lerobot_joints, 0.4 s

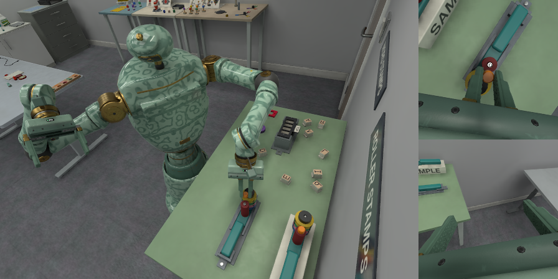R joints 12 76 61 138 -132 118 -32, 377 -403 386, 87 2 -49, 25 -88 40, 110. L joints 107 18 -97 76 -113 80 -2, 628 40 129, 28 -22 -93, -62 -79 0, 18. Torso joints 270. Base. Camera 962 -195 805, -66 27 -70, 48 87 -12
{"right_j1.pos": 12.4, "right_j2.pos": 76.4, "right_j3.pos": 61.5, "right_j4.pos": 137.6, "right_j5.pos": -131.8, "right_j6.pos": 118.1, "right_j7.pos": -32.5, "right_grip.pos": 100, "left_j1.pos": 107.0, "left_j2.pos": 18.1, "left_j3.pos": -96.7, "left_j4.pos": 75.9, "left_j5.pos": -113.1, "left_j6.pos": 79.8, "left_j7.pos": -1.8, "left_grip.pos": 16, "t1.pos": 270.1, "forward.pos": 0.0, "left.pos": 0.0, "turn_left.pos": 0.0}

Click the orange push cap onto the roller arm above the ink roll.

{"right_j1.pos": 12.3, "right_j2.pos": 76.4, "right_j3.pos": 61.4, "right_j4.pos": 137.5, "right_j5.pos": -131.8, "right_j6.pos": 118.0, "right_j7.pos": -32.6, "right_grip.pos": 100, "left_j1.pos": 106.3, "left_j2.pos": 16.8, "left_j3.pos": -96.7, "left_j4.pos": 73.9, "left_j5.pos": -112.9, "left_j6.pos": 79.3, "left_j7.pos": -2.6, "left_grip.pos": 9, "t1.pos": 270.1, "forward.pos": 0.0, "left.pos": 0.0, "turn_left.pos": 0.0}
